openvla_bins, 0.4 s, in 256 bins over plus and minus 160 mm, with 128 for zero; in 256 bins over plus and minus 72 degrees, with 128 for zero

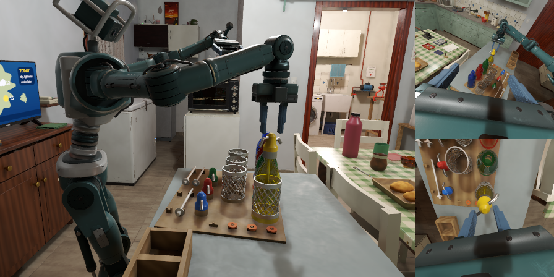R 174 -27 768, -2 97 23, 99 -1 14, 38. L 110 -373 1229, 29 57 -77, -95 5 -32, 110. Base. Camera 421, 2 -97 -23

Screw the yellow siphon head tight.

128 128 128 130 46 109 87 128 128 128 128 128 128 255 128 128 128
